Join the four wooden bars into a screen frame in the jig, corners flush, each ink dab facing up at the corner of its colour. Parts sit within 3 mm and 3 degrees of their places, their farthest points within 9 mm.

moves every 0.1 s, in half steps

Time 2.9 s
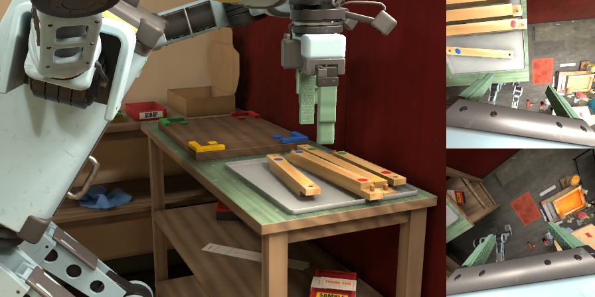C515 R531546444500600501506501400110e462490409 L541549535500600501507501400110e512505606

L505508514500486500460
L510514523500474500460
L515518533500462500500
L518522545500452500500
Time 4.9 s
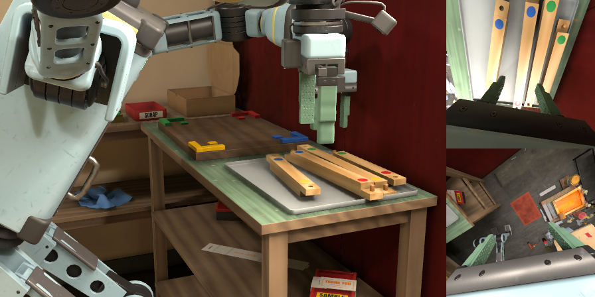C515 R531546444500600501506501400110e462490409 L560575582500600500596500527063e508516639

L507508515500484498500
hold
hold
hold
hold
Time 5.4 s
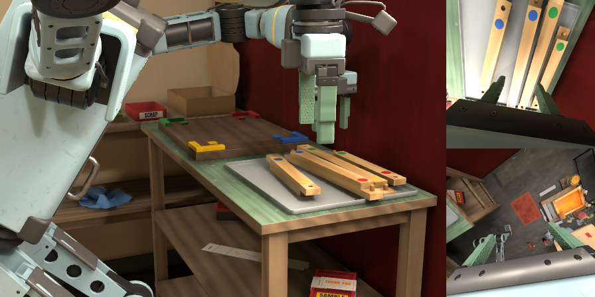C515 R531546444500600501506501400110e462490409 L561577585500600500593500537063e507516641

hold
hold
hold
L500500498
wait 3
L500510500500500502475
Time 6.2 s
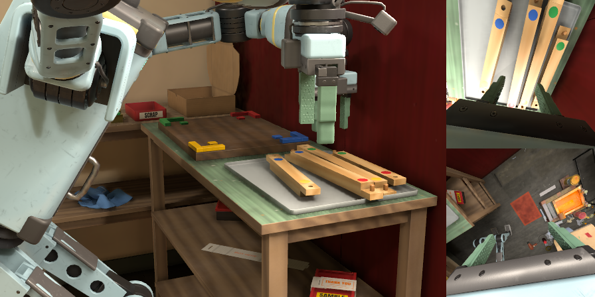C515 R531546444500600501506501400110e462490409 L561577585501600500593499537063e507516640

L500522500
L498540500
L496554500e502516500
L496558500e504522498
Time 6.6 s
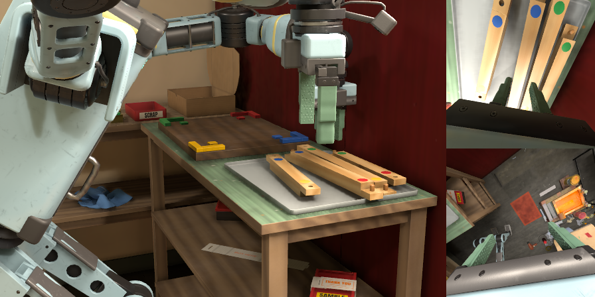C515 R531546444500600501506501400110e462490409 L560585585499600500593500537038e508520640

L498552500e504524498
L498540500502500500500
L500522500
L498510500
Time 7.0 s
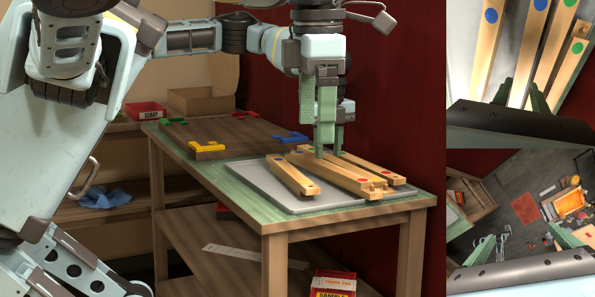C515 R531546444500600501506501400110e462490409 L560593585500600501593500537038e508523640

hold
hold
hold
L502508500
L502518500
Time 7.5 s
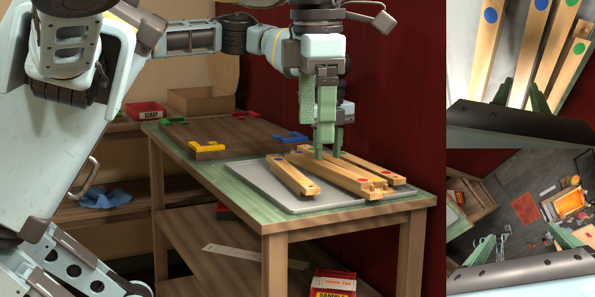C515 R531546444500600501506501400110e462490409 L560595585500600501593500537038e508524640

L500526498
L500528498
L500524500
L500516502498500500500
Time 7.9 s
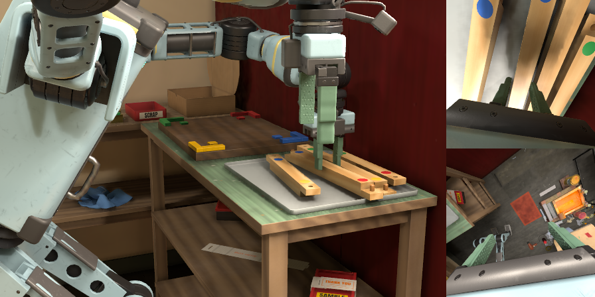C515 R531546444500600501506501400110e462490409 L560600585500600501593500537038e509527639

L500510500
hold
hold
hold
L500498500500500500482
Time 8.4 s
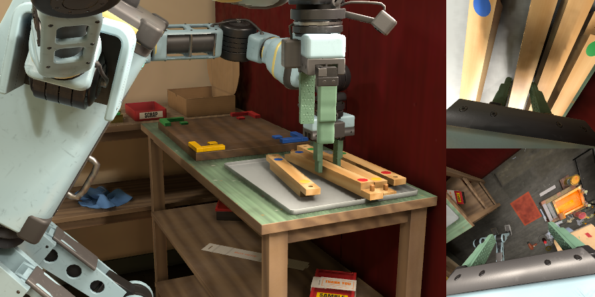C515 R531546444500600501506501400110e462490409 L560601585500600500593500537038e509528639

hold
hold
hold
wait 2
L500486500
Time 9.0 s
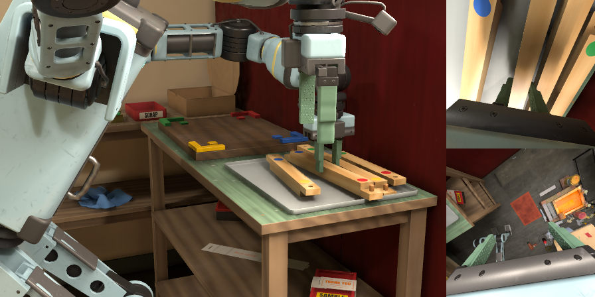C515 R531546444500600501506501400110e462490409 L560601585500600500593500536033e509528639

L500468500
L498440502
L496420504500496500500
L495420510500490500500
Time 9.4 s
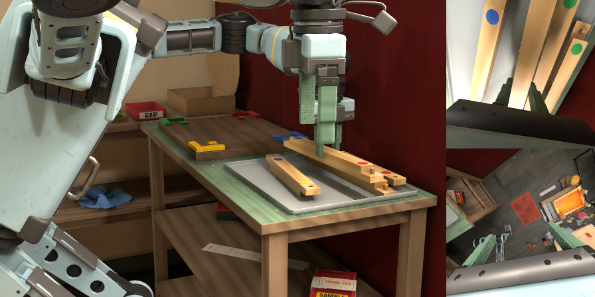C515 R531546444500600501506501400110e462490409 L560590585500600500593500538033e508522641

L488436519500484500500
L477458536500470500500
Re502500500 L468476549500458500500e470478549
L463488559500450502500e463484555
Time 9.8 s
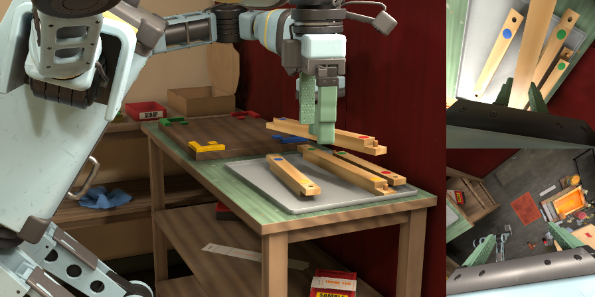C515 R531546444500600501506501400110e462490409 L555580593500600500582500557033e503516649

L460492566500446502500e457488560
L458496568500444502500
L458494568500442500500
L458496568502444500500
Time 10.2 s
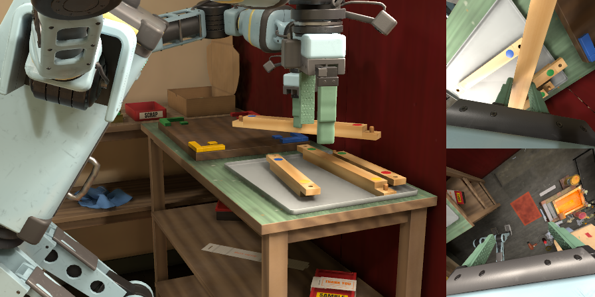C515 R531546444500600501506501400110e462491409 L546579607500600500550500587033e492515662

L458496568500444502500
L458496566500444502500
L458496568500442500500
L460496568500444500500
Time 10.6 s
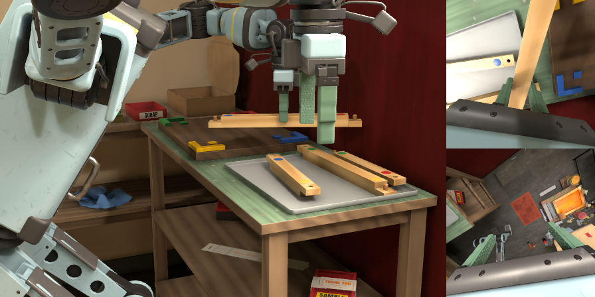C515 R531546444500600501506501400110e462491409 L537578621499600500514500599033e479516674

L460496568500444502500e437500540
L462496568500444502500
L468494569500444500500
L476496574500442500500
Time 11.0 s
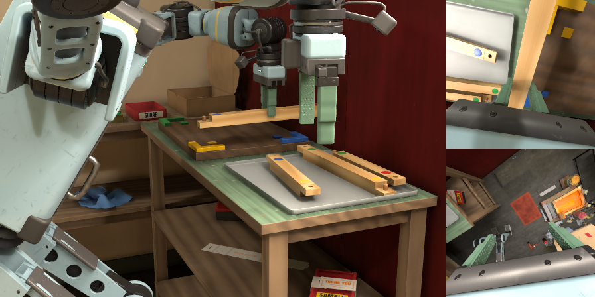C515 R531546444500600501506501400110e462491409 L528577638499600499465500594033e465518682

L487496577500444502500
L493496579500444502500
L495494581500442500500
L495494579500444500500
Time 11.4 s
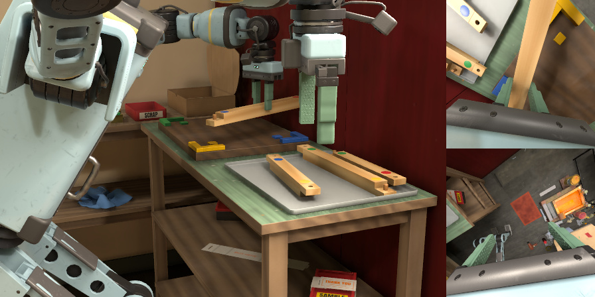C515 R531546444500600501506501400110e462491409 L525577655499600499428500569033e455521686

L495496579500444500500
L493496579500444500500
L493496581500444500500
L495496581500444500500e480500502
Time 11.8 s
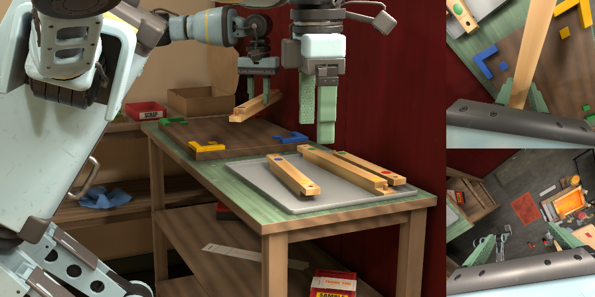C515 R531546444500600501506501400110e462491409 L524576673499600498405500532033e448523688

L495494579500444500500e484496501
L495494577502444500500
L495496575502446500500
L496496567500454500500
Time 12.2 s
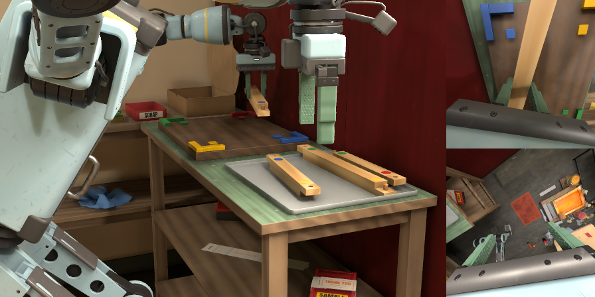C515 R531546444500600501506501400110e462490409 L522575690500600498401500489033e445523689

L497496554500462500500
L497496536500474500500
L498498522500484500500
hold
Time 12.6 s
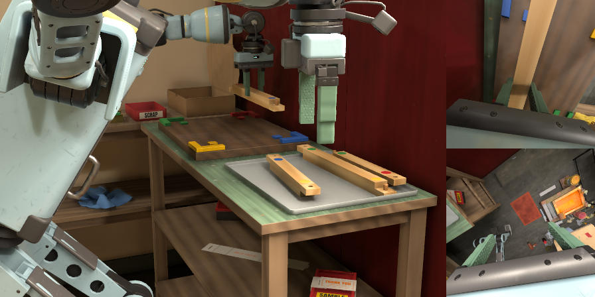C515 R531546444500600501506501400110e462490409 L522575699501600498406500467033e445523689

L500498502
hold
hold
hold
L506508503
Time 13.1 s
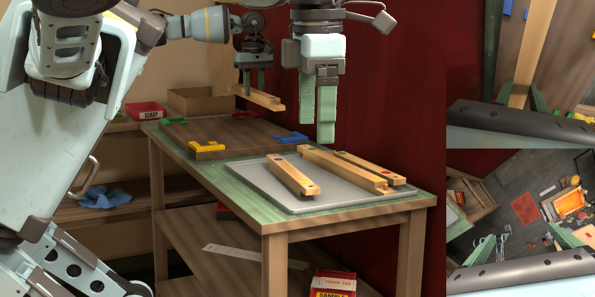C515 R531546444500600501506501400110e462490409 L522575700501600498406500467033e445523689

L513520507
L523536514502500502500
L534550521
L532556521
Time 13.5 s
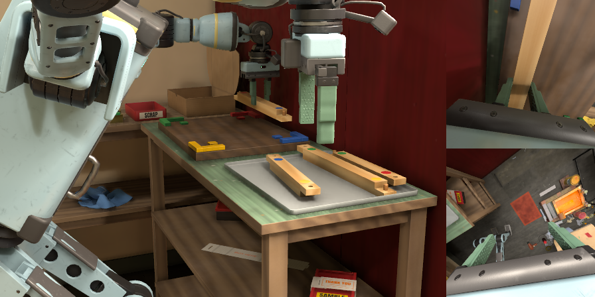C515 R531546444500600501506501400110e462490409 L528584703500600499406499467033e452523687

L525552516502500500500
L515538509
L506526503
L500516502
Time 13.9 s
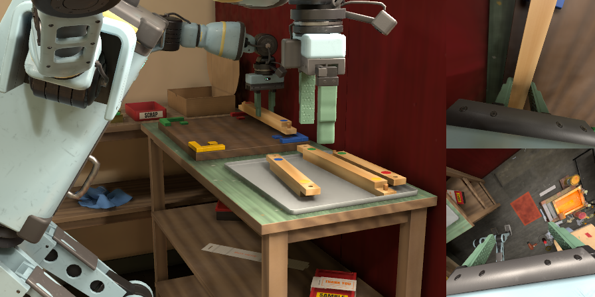C515 R531546444500600501506501400110e462490409 L530592705500600499406500467033e457525686

L500510500
L504506496
L505502493500498500500
L504504496e506492499
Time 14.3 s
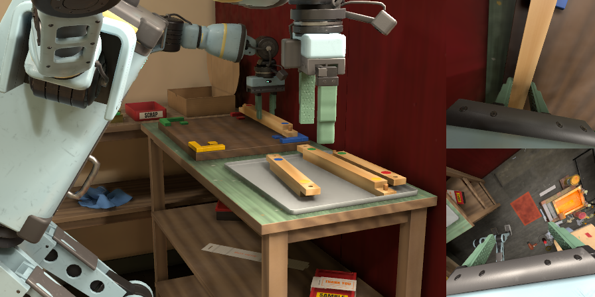C515 R531546444500600501506501400110e462490409 L531594704500600499406499466033e458526686

L500506500
L502504502502500500500
L504504504502502500500
L502504504500502500500
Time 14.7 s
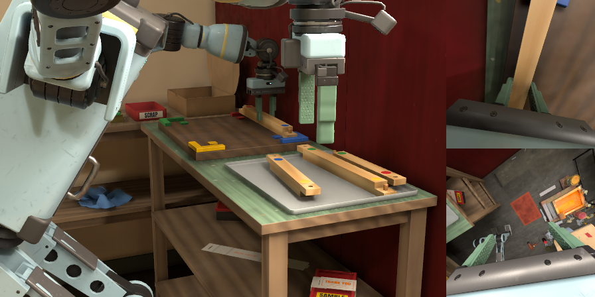C515 R531546444500600501506501400110e462490409 L531596705499600500406499466033e459525685

L502506502498502498500
L502508500
L500512500
hold
hold
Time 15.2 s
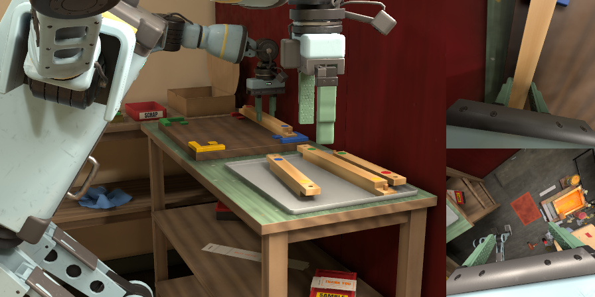C515 R531546444500600501506501400110e462490409 L531596705499600500406499466033e459525685

L500500500496500498500
L500490498
L501488492
L503492486498498500500
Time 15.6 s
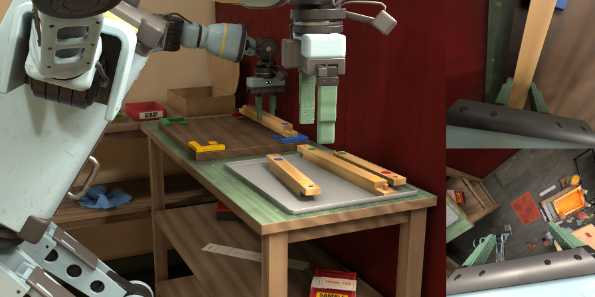C515 R531546444500600501506501400110e462490409 L531594704500600498406499466033e458525686

L503500490
L502506498
L502506502500500500500
L502504504500502500500
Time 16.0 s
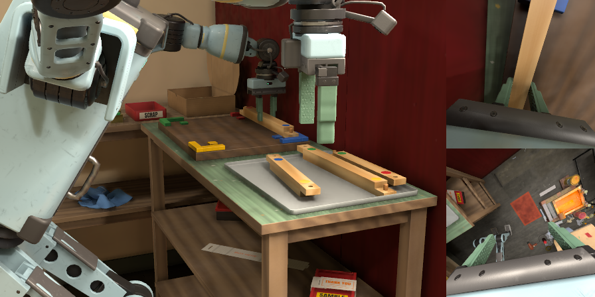C515 R531546444500600501506501400110e462490409 L531596703499600498406499466033e459525685

L502504502
L500506502500502498500
L500508502498500498500
L500508500
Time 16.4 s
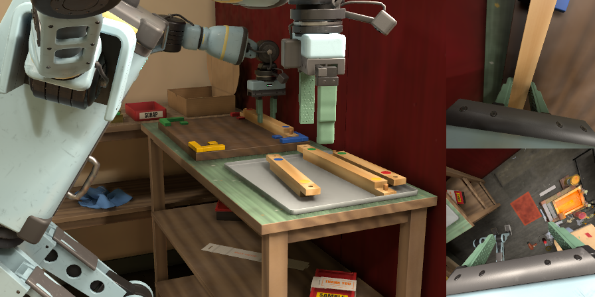C515 R531546444500600501506501400110e462490409 L531597703500600497406499466033e459526685

L500506500
hold
hold
L498502502
L498502500500500500516
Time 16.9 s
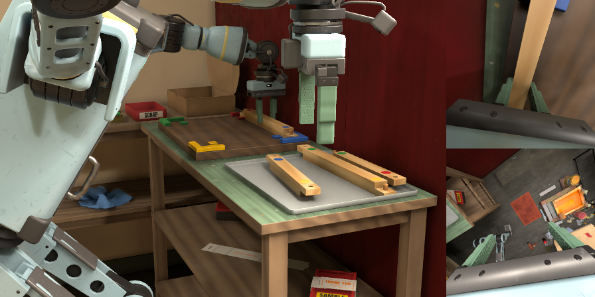C515 R531546444500600501506501400110e462490409 L531597703500600497406499466033e459526685

hold
hold
L500500500
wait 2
L500486500
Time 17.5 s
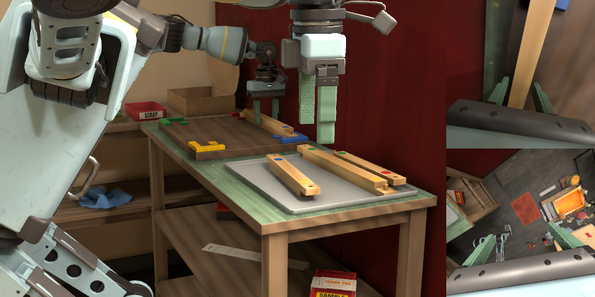C515 R531546444500600501506501400110e462490409 L531597703500600497406499467049e458526685

L500470500
L500450498500502500500
L499436494500506500500
L500444482500512500500
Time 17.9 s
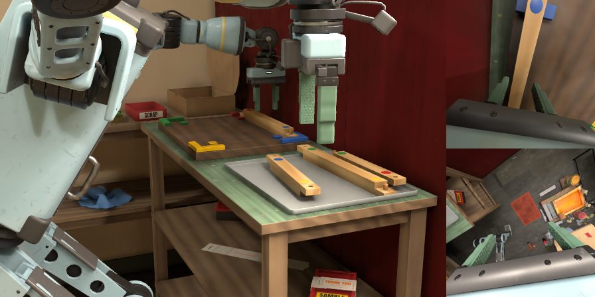C515 R531546444500600501506501400110e462490409 L531586702500600497405499470049e457524686

L501462468500522500514
L502482450500536500500
L502496434500546500500
L501502426500552500500
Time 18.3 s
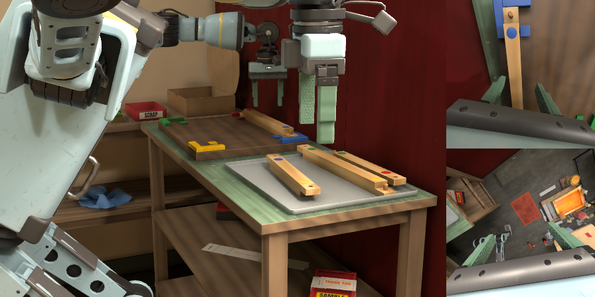C515 R531546444500600501506501400110e462490409 L532582690500600497400500499063e455523686

L501504422500556500500e504494496
L501504420500558500500e508488495
L503502419500558500500e514496497
L505504421500556500500e519496492
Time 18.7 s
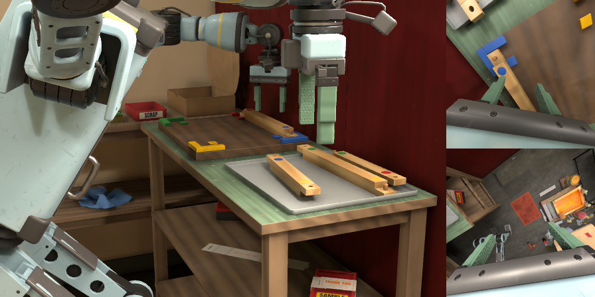C515 R531546444500600501506501400110e462490409 L532583672498600498409499542063e457522686

L509504421500556500500e523494492
L517502424500556500500
L526504427500556500500
L530504429500556500500
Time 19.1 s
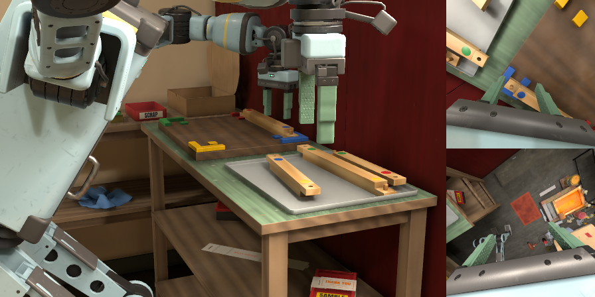C515 R531546444500600501506501400110e462490409 L537584656498600499435499576063e465520683

L532504431500556500500
L532504429500556498500
L532502429500556498500e550492470
L532502431500556500500e551488465
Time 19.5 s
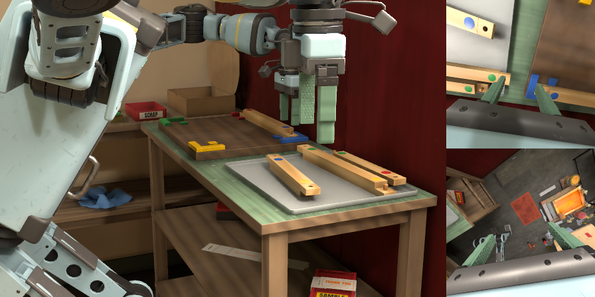C515 R531546444500600500506501400110e462490409 L544584640498600500474499596063e476519677

L532504431500556500500
L532504431500556498500
L534502431498556498500
L538502432498556500500
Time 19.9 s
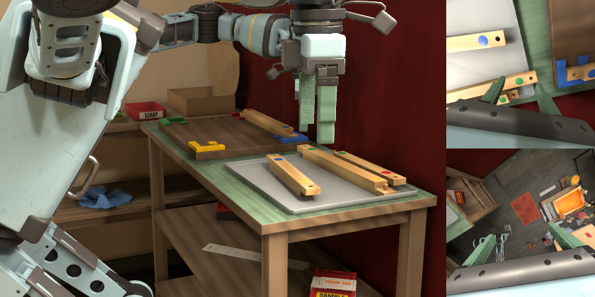C515 R531546444500600500506501400110e462490409 L552585625499600500517500599063e487518668

L544504434500556500500
L552504435500558498500
L559502439500558498500
L561504440500556498500e550502429
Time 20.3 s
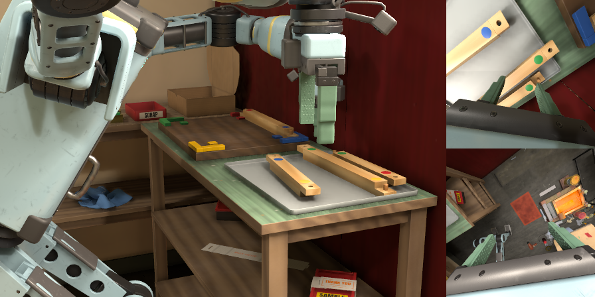C515 R531546444500600500506500400110e462490409 L564586611499600501557500582063e499520655

L561504440500556498500
L561502440500556500500
L559504443500554500500
L552508449498548498500
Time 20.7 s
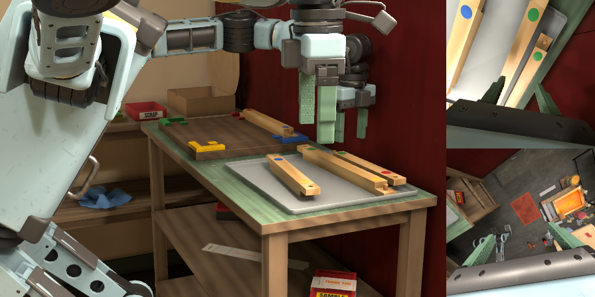C515 R531546444500600500506500400110e462490409 L577587598499600500586501552063e510522636

L541514462500540498500
L528518475500526498500
L515520485500514500500
L506512495
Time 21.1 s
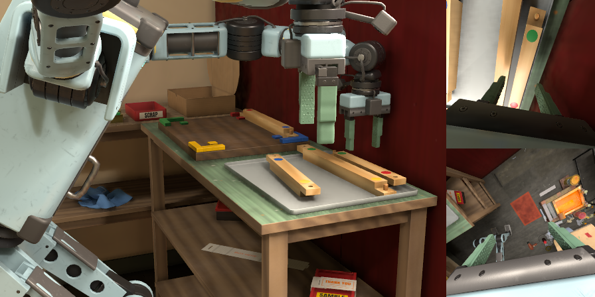C515 R531546444500600501506501400110e462490409 L582591593499600500593501536063e513526625

hold
hold
L500500500
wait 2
L500508500500500500477
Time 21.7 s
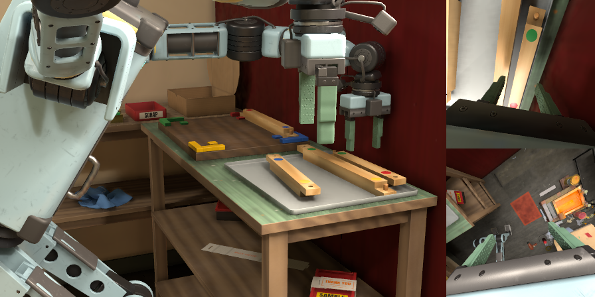C515 R531546444500600501506501400110e462490409 L582591593499600500593501536063e513526625

L502518502
L502530502
L502540502
L502538502500500498500
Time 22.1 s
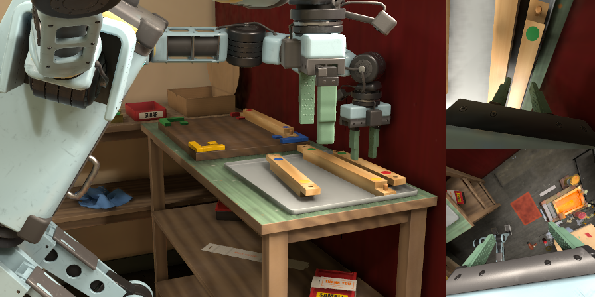C515 R531546444500600501506501400110e462490409 L583598593499600500593501536040e513530624

L500532502
L500522500
L500516500
L500508500
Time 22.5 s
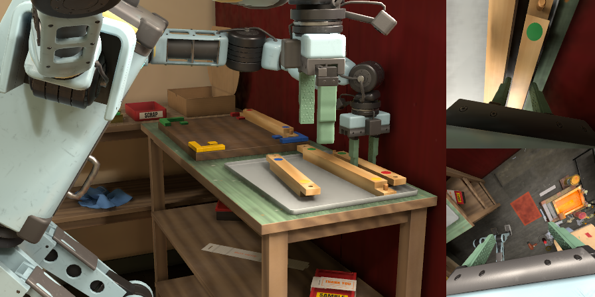C515 R531546444500600501506501400110e462490409 L583602594500600500593500536040e513533624

hold
hold
L500500500500500500480
hold
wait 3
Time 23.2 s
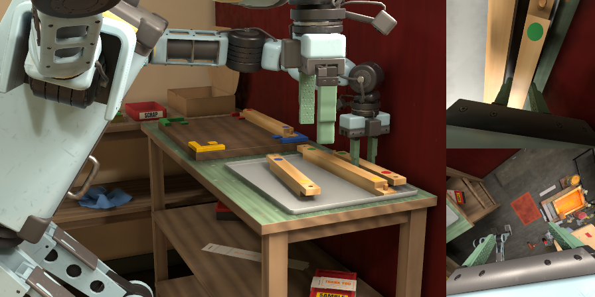C515 R531546444500600501506501400110e462490409 L583603594500600500593500536033e513533624

hold
hold
hold
L500486500
L500470500
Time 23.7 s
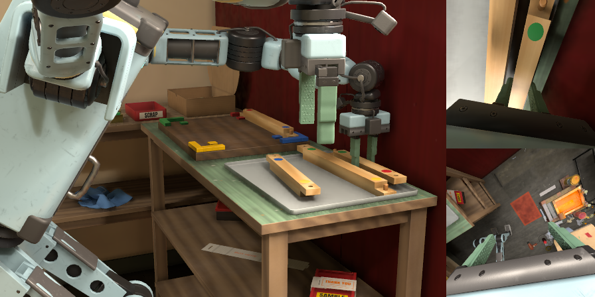C515 R531546444500600501506501400110e462490409 L583601594500600500593500536032e513533624

L498442502
L494422505500498500500
L489416515500494500500
L481426530500490500500
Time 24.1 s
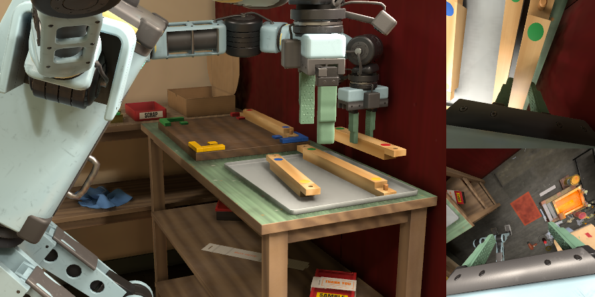C515 R531546444500600501506501400110e462490409 L581587595500600500592500538032e512524628

L465448555500482500500
L448472575500476502500e460470592
L439486588500472502500
L438492590500470500500
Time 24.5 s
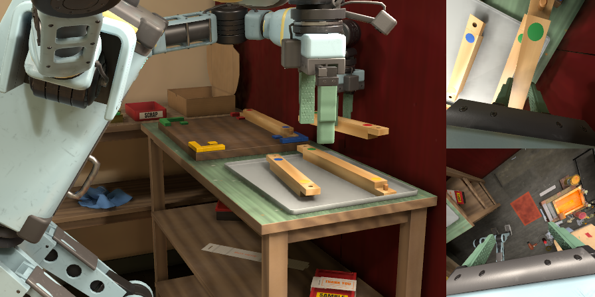C515 R531546444500600501506501400110e462490409 L569579612500600500583500556032e504518647

L438496590500470500500
L438498590500470502500
L438496590500470502500
L438496590500470500500
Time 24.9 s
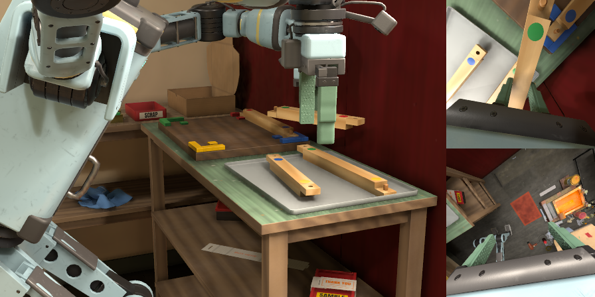C515 R531546444500600501506501400110e462490409 L555578632500600500568500573032e490517666

L438496590500468500500e425500563
L438496590500470500500e421498557
L438496590500470500500
L438496590500470500500
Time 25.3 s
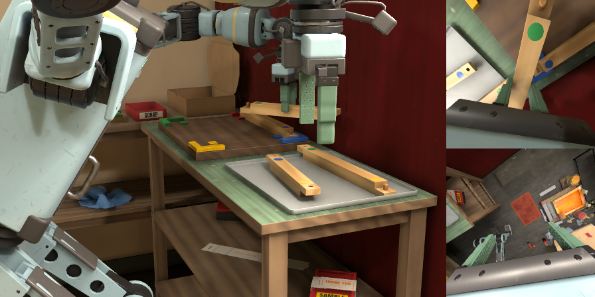C515 R531546444500600501506501400110e462490409 L541578652501600500549499587032e472518679

L438496590500470502500
L438494590500470502500
L438496590500470500500
L439496588500470500500
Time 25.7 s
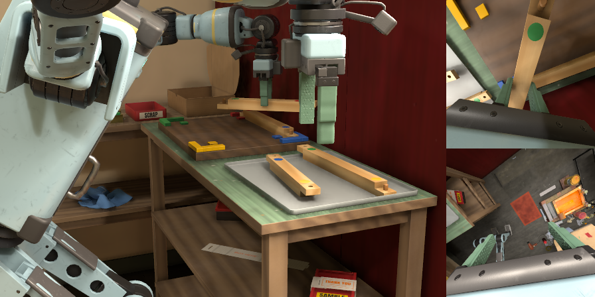C515 R531546444500600501506501400110e462490409 L527577672500600500527500596032e454522687

L438496590500470500500
L438496590502470500500
L438496590502470500500
L439494588500470502500
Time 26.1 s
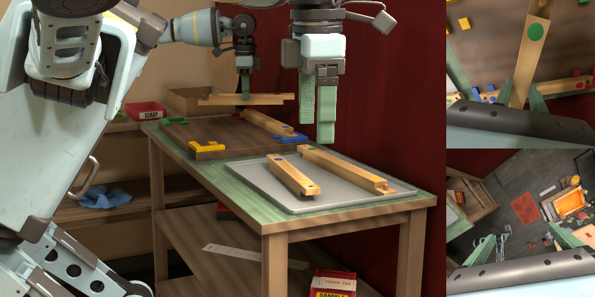C515 R531546444500600501506501400110e462490409 L513576691500600501504499600032e438526690

L438496590500470502500
L438496590500470500500
L438496590500470500500
Re500500500 L441496585502472500500e466518497
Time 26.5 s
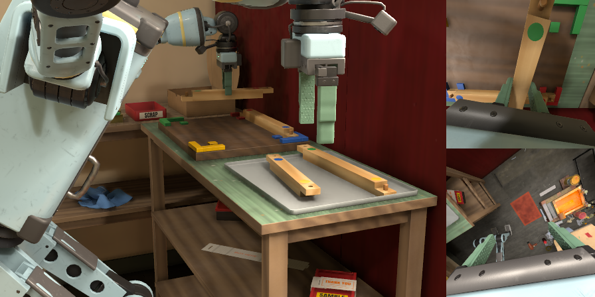C515 R531546444500600501506501400110e462490409 L501575709500600500484500599032e427529690

L448496573502474500500
L457496560500478500500
L470498543500486500500
L482498526502492500500
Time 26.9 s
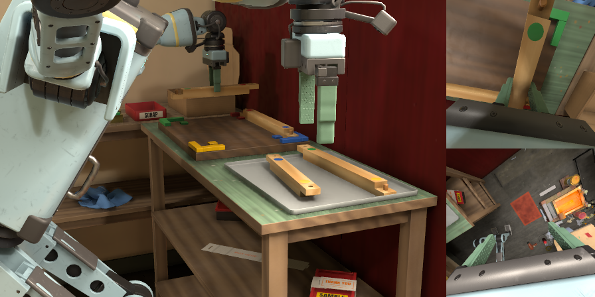C515 R531546444500600501506501400110e462490409 L491575723500600500468500595032e423531689

L491498513
hold
hold
L502500498
hold
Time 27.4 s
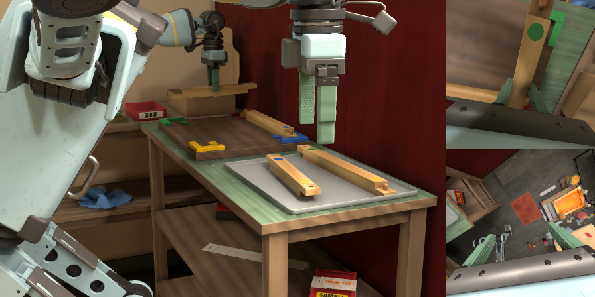C515 R531546444500600501506501400110e462490409 L490575724500600501467499594032e422531689

hold
hold
L499508506
L493520515
